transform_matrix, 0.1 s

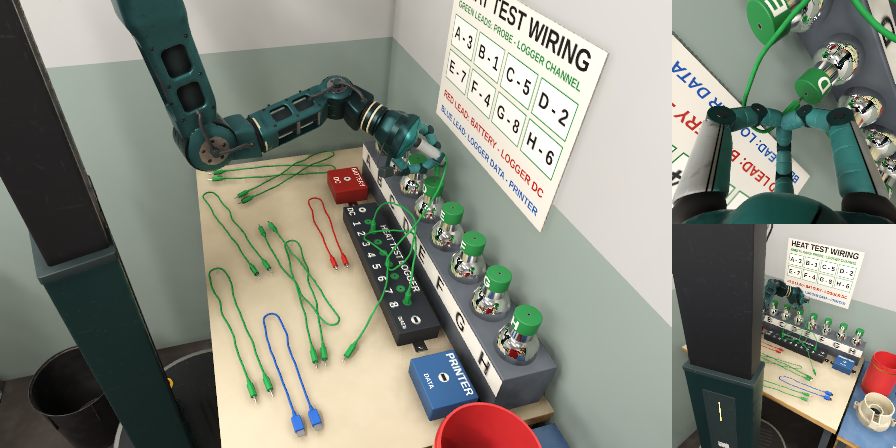R 547 -134 241, 70 -32 -63, 9 93 -37, 0, tips 0 -10 138, 4 2 135, -9 5 138. Base. Camera -55 -745 797, 39 65 -65, 86 -51 1
matrix: -0.706 0.088 0.703 0.547 -0.204 0.925 -0.321 -0.134 -0.678 -0.370 -0.635 0.241; gripper: 0.000; thumb: 0.000 -0.010 0.138; index: 0.004 0.002 0.135; middle: -0.009 0.005 0.138
base: 0.000 0.000 0.000

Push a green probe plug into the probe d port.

matrix: -0.707 0.088 0.702 0.547 -0.202 0.926 -0.320 -0.134 -0.678 -0.368 -0.637 0.233; gripper: 0.008; thumb: 0.000 0.008 0.123; index: -0.013 -0.008 0.118; middle: 0.012 -0.007 0.117
